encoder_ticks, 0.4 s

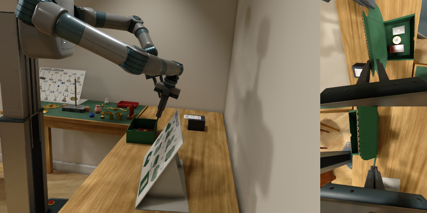R joints 67 5 -87 66 82 -88 -18, 585 39 190, -26 2 -97, 95 -20 -26, 2. L joints 91 46 -120 114 56 -58 -12, 602 254 251, 32 -2 -95, -94 6 -32, 22. Torso joints 915. Base. Camera 570 -1349 610, 1 97 -26, 100 0 6
2807,2107,1063,2804,2979,1045,1849,2,3078,2572,684,3349,2689,1393,1910,22,915,0,0,2048

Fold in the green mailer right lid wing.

2806,2108,1063,2805,2978,1046,1851,0,3086,2594,679,3337,2713,1407,1870,40,915,0,0,2048
